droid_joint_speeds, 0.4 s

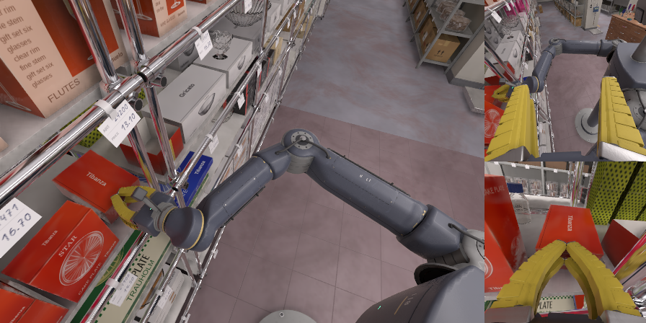R joints 94 -3 -95 90 39 -84 -64, 718 238 74, 92 34 -20, 34 -94 0, 0. L joints 80 50 11 121 -89 124 -20, 288 294 334, 22 -89 -40, -97 -25 3, 110. Camera 281 255 635, 43 -47 -77, -69 -72 5

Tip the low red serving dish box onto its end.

[-0.02, 0.02, 0.01, 0.14, -0.06, -0.18, 0.11, 1.00, 0.00, 0.00, 0.00, 0.00, 0.00, 0.00, 0.01, 0.00]
